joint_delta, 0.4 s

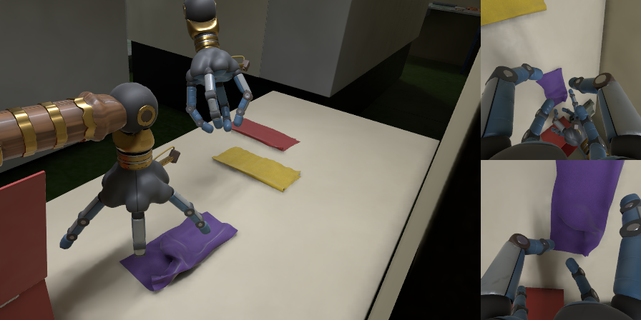R joints 9 58 -91 87 58 -88 123, 579 140 68, 0 0 -100, 72 -70 0, 38, tips 0 -30 177, 134 0 167, 0 28 176, -134 0 167. L joints 87 102 -125 124 -111 20 70, 572 438 218, 50 -29 -82, 82 47 33, 49, tips 0 35 179, 60 0 179, 0 -34 179, -60 0 179. Torso joints 452. Base. Camera 1001 -267 598, -40 77 -50, 85 51 9

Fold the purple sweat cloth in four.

R498494498492494507496501t500498501i513500491m500504503r488500490 L500500500500500500500501t500500500i500500500m500500500r499500500
